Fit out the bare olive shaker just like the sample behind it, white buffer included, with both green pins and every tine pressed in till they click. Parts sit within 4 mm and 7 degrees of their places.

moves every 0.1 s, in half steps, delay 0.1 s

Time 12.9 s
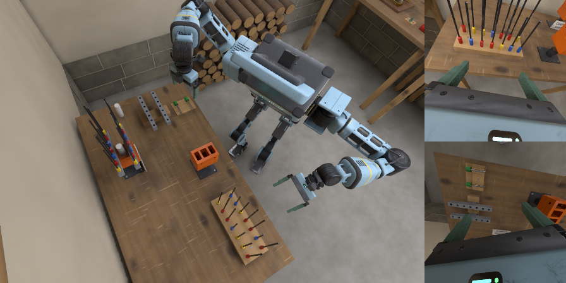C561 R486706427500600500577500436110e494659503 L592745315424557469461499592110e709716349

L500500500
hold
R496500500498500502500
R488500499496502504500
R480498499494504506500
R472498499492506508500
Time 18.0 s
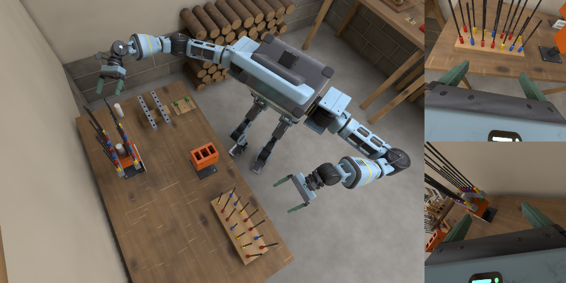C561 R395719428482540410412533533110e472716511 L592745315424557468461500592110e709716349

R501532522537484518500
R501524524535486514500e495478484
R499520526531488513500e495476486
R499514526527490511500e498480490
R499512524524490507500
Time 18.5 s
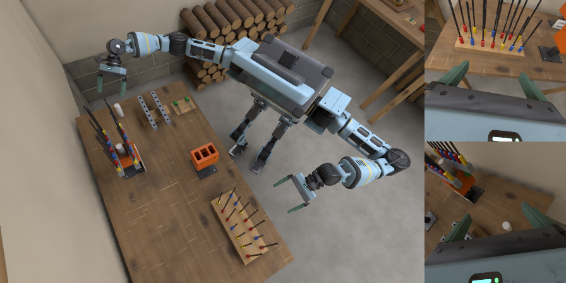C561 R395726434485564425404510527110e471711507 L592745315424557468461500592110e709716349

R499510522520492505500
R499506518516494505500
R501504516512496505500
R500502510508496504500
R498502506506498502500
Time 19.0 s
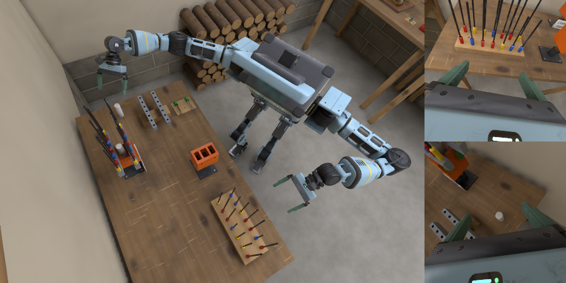C561 R395728439485574434403500522110e471708505 L592745315425557468461500592110e709716349

hold
R500500500
hold
hold
R500522500498500498485
R500546500498500498460
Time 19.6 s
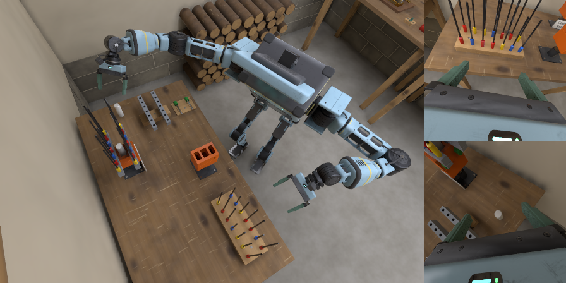C561 R395730440486575435402500522107e471709504 L592745315424557468461500592110e709716349

R500570502500500500462
R500578502500500500464
R502568502
R502550500
R500526500
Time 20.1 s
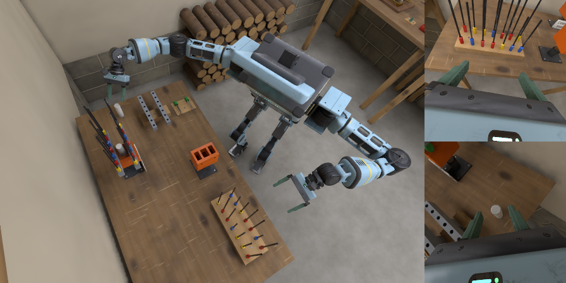C561 R395747440486575435402501522056e471715508 L592745315424557468461500592110e709716349

hold
R500500500
hold
R500504498500500500493
R500522490
R497540478500500500491
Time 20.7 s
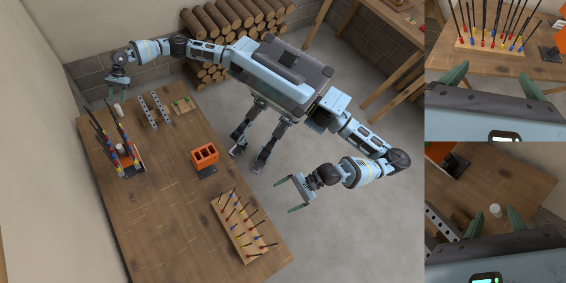C561 R395750439486575435402500522049e471716508 L592745315424557468461500592110e709716349

R495548474
R497544478e495510482
R497526486e497504488
Re500502496
R500500500
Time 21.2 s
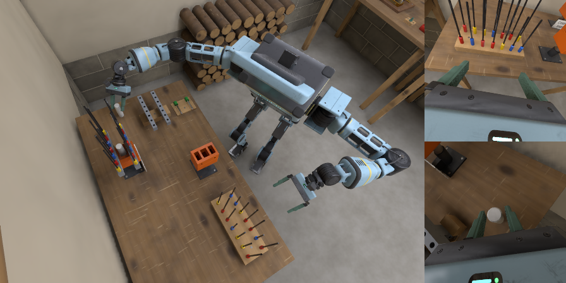C561 R394759434486575435402500522042e471719504 L592745315425557468461500592110e709716349

R502500502500500500460
R500500500500500500460
R500500500500500500463
hold
R500496500
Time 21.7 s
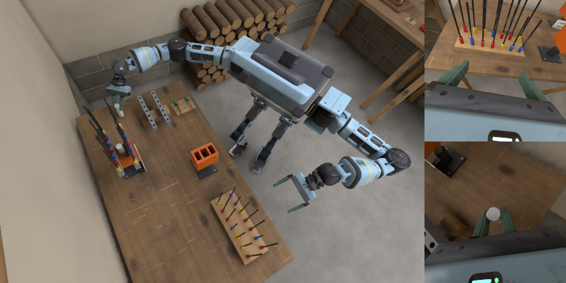C561 R394759434486575435402500522026e471719504 L592745315424557468461500592110e709716349

R502478498
R508458494
R529448481500498500500
R554450466
R572452455500498500500
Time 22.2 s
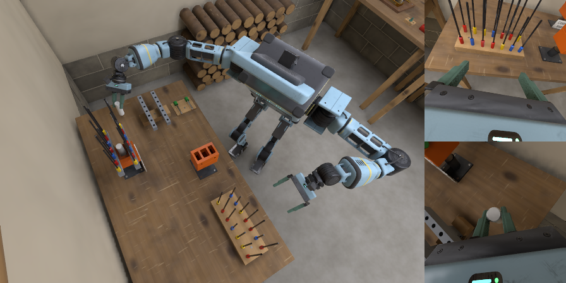C561 R400749430486575435402501521025e471716508 L592745315424557468461500592110e709716349

R580450450498496500500
R584450446498496500500e505480522
R586452446500496500500
R586452446500496500500
R584452446
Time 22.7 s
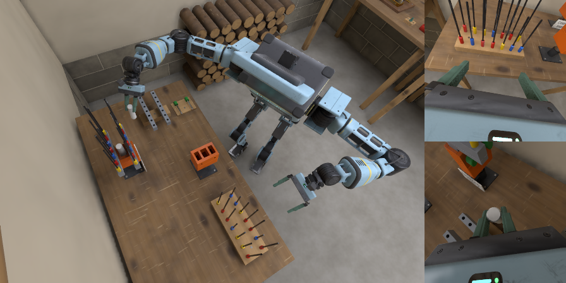C561 R420738418488575435402500519025e473712513 L592745315425557468461500592110e709716349

R584452446500496500500
R584452446500496500500
R584452446498496500500
R586454446
R586452446500496498500e497472468
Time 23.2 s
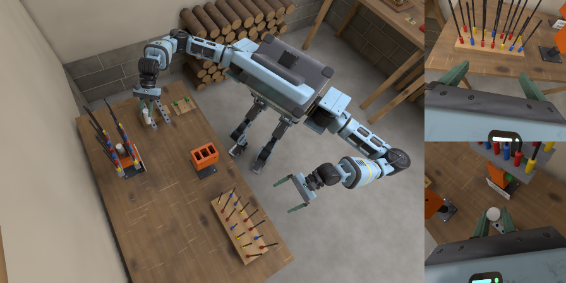C561 R443725403489575434401500516025e472708509 L592745315425557468461500592110e709716349

R584454446500496498500e496466460
R586454446500496500500
R588458446500496500500
R590466444500496500500
R590474444498496500500
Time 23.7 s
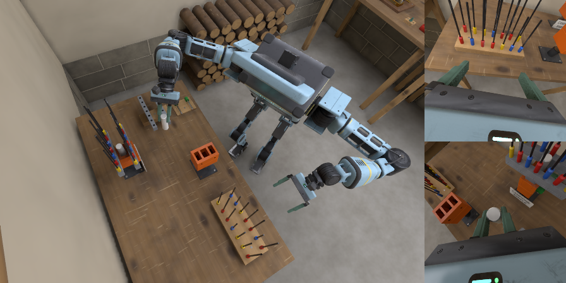C561 R468713387492575435401500512025e471699495 L592745315425557468461500592110e709716349

R591484442498496500500e505470442
R593492442e507470442
R595504442500496500500e509476434
R593512442500494498500e511482433
R590518444
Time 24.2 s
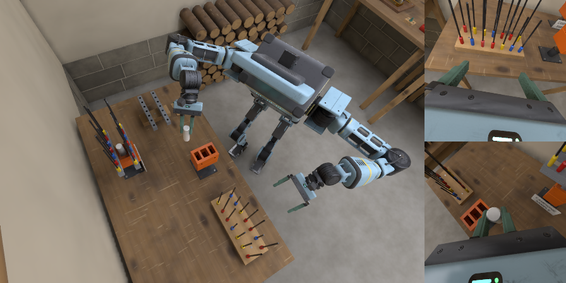C561 R491712373494575434400500509025e472693481 L592745315425557468461500592110e709716349

R586516448498496500500
R570514459
R549510472
R523506485
R508502496
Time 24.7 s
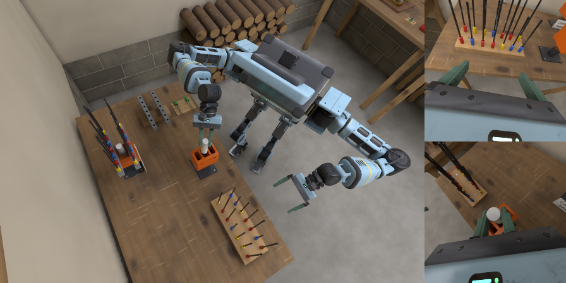C561 R509715362495575434400500507025e476691465 L592745315425557468461500592110e709716349

hold
hold
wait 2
R498500500496500500500
R498504500490500500500
R498508502486500501500
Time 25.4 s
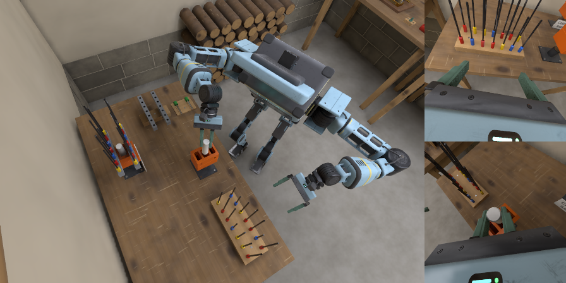C561 R509716362495573432400500507025e476691465 L592745315424557468461500592110e709716349

R500508502484500501500
R500506502482500501500e491512522
R500506500482500501500
R500508500488500501500
R500510500
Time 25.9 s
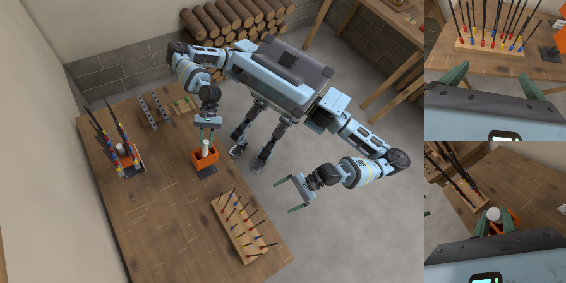C561 R508718362495562422400501507025e474695470 L592745315424557468461500592110e709717349

R500512502
R500512502
R500512500
R500512500
R500516498
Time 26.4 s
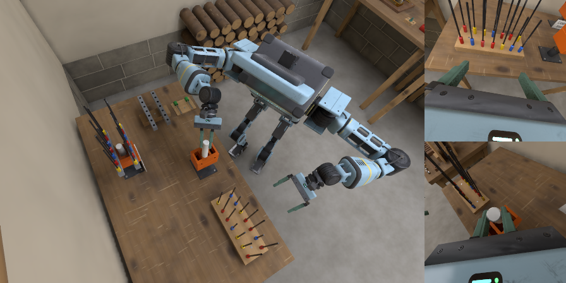C561 R509720362494561421400500507025e473697471 L592745315424557468461500592110e709717349

R498522498
R498500498502500500500
hold
hold
hold
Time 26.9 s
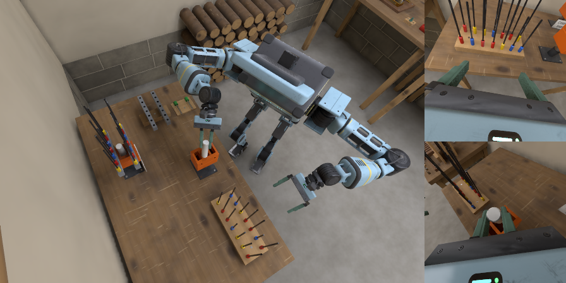C561 R508720362494561421400500507025e473697471 L592745315425557468461500592110e709717349

R500502500
hold
R500498500502500498500
R500484498504500498500
R500476498504500500500
R500482500
R500494500
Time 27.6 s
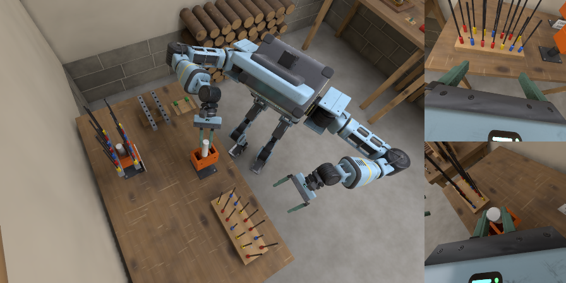C561 R509717362495563423400501507025e474695470 L592745315424557468461500592110e709717349

hold
hold
R500502500504500500500
R500506500514500499500
R502510500522500499500
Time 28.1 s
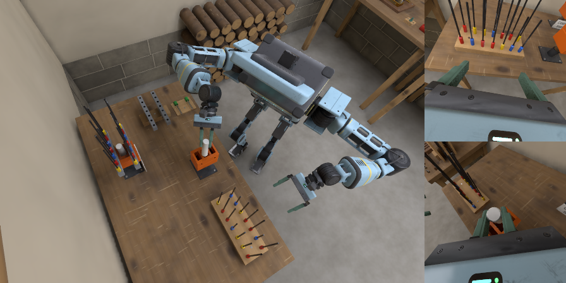C561 R508717362495565424400500507025e474695470 L592745315425557468461500592110e709717349

R502512500524500499500
R502512502522500499500
R500512502
R500512500
R498512500
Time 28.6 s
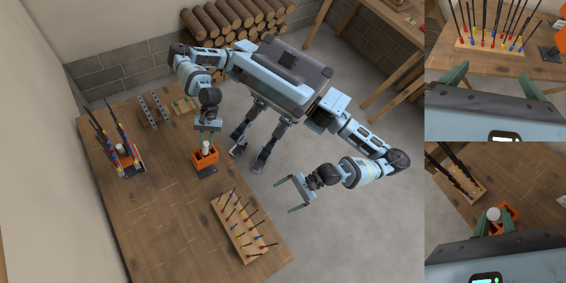C561 R509720362495576436400500507025e476693464 L592745315425557468461500592110e709717349

R500512500
R500512500
R500510500
R500510500
R500512500
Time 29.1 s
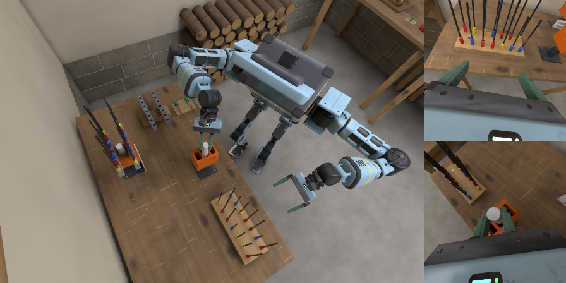C561 R509723362495576435400500508025e476694464 L592745315424557468461500592110e709717349

R500512500e500498502
R500512500
R500510502
R500512502
R500512500
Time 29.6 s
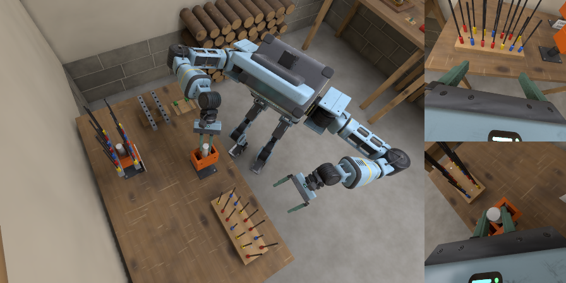C561 R508726362495576435400500508025e475695465 L592745315425557468461500592110e709717349

R502512500
R502510500
R500510500
R498512500
R500512500
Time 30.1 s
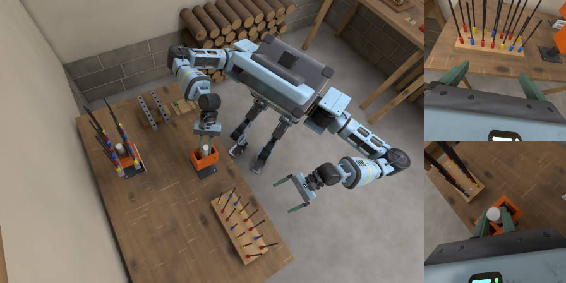C561 R509730362495576436400500508025e475696465 L592745315424557468461500592110e709717349

R500508500
R500508500
hold
hold
R500500500500500500500
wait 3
R500500500500500500516
hold
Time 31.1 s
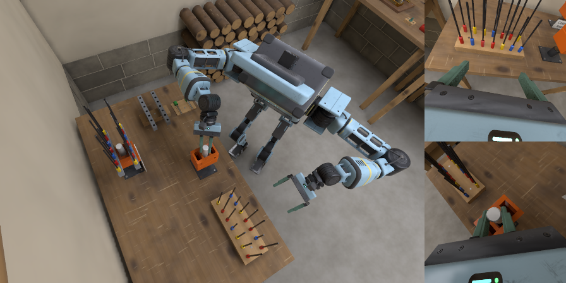C561 R509730362495576435400500508025e475697465 L592745315425557468461500592110e709717349

hold
hold
R500496502
R500482510502500500500
R499468520
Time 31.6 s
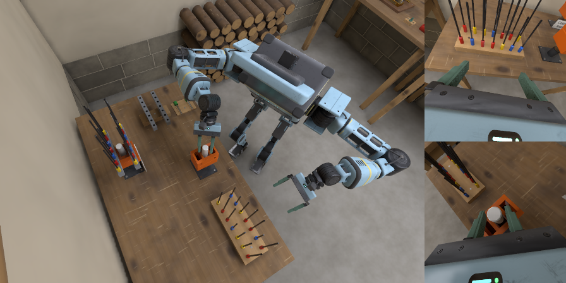C561 R509730362495576435400500508041e475696465 L592745315425557468461500592110e709717349

R491460532500498500500
R480466545500494500500
R463490560502490500500
R445514571502486500500
R437528575502484500500e484532599
